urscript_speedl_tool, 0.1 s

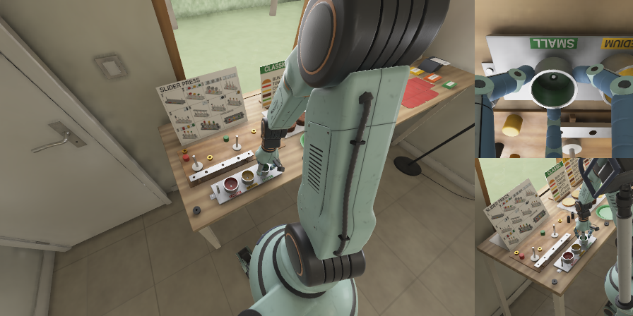R 122 622 385, 0 100 0, -100 1 4, 48, tips 0 -33 146, 27 16 146, -27 16 146. Base. Head -30 55. Camera 670, 0 82 58, 100 0 0

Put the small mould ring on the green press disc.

speedl(in_tool([-0.001, 0.000, 0.017, 0.00, 0.00, 0.00]), a=5)
rq_move(195)
set_thumb([0.000, 0.000, 0.000])
set_index([0.000, 0.000, 0.000])
set_middle([0.000, 0.000, 0.000])
set_base([0.000, 0.000, 0.00])
set_head([0.00, 0.00])
